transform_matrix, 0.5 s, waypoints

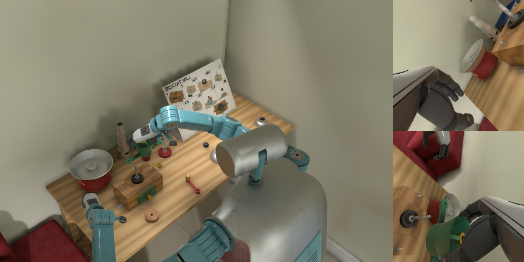R 625 68 270, 37 -24 -90, 54 84 -1, 72, tips 15 -2 125, 21 83 126, 4 86 126. L 595 368 142, 42 11 -90, -86 37 -35, 37, tips 15 -21 124, 21 -73 125, 4 -73 126. Base. Camera -279 704 1290, 52 -55 -66, -71 -70 2
right matrix: -0.757 0.541 0.365 0.625 0.483 0.841 -0.244 0.068 -0.439 -0.008 -0.898 0.270; gripper: 0.072; thumb: 0.015 -0.002 0.125; index: 0.021 0.083 0.126; middle: 0.004 0.086 0.126
left matrix: -0.294 -0.860 0.418 0.595 -0.924 0.367 0.107 0.368 -0.246 -0.355 -0.902 0.142; gripper: 0.037; thumb: 0.015 -0.021 0.124; index: 0.021 -0.073 0.125; middle: 0.004 -0.073 0.126
base: 0.000 0.000 0.000

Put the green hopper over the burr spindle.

right matrix: -0.757 0.548 0.356 0.623 0.499 0.837 -0.226 0.117 -0.421 0.007 -0.907 0.208; gripper: 0.057; thumb: 0.015 0.006 0.126; index: 0.020 0.076 0.125; middle: 0.004 0.080 0.125
left matrix: -0.294 -0.859 0.419 0.594 -0.924 0.368 0.106 0.368 -0.245 -0.356 -0.902 0.142; index: 0.021 -0.071 0.125
base: 0.000 -0.001 0.000
